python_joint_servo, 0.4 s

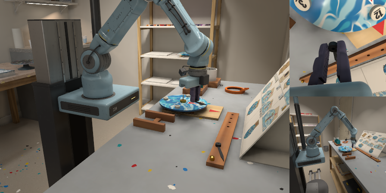R joints -3 36 -15 104 1 48 -7, 564 -63 81, 1 0 -100, 42 91 0, 14. Torso joints 524. Base. Camera 766 -926 364, -42 86 -30, 90 43 -1
arm.servo_j([-0.056, 0.633, -0.255, 1.814, 0.014, 0.834, -0.116])
arm.gripper.move(0.014)
torso.move(0.524)
base.move(0.000, 0.000, 0.000)

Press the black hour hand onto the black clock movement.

arm.servo_j([-0.134, 0.501, -0.167, 2.027, -0.052, 0.725, -0.244])
arm.gripper.move(0.000)
